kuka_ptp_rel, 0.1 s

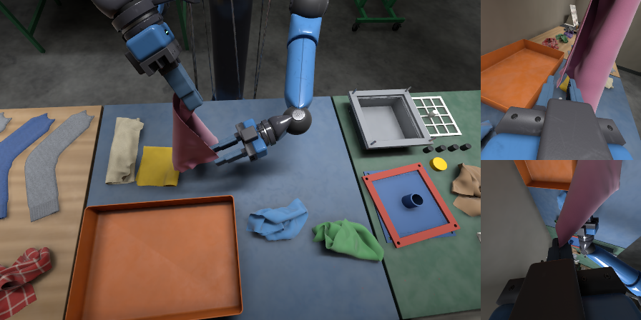R joints -8 5 131 26 -102 98, 486 -59 380, 43 50 -76, -84 -8 -53, 6. L joints -6 2 76 80 -61 -96, 509 -21 187, 36 -90 -24, -93 -37 0, 28. Torso joints 840. Base. Camera 738 10 704, -39 5 -92, 0 100 6

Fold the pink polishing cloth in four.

R: GRIP(0.3)
L: GRIP(25.4)
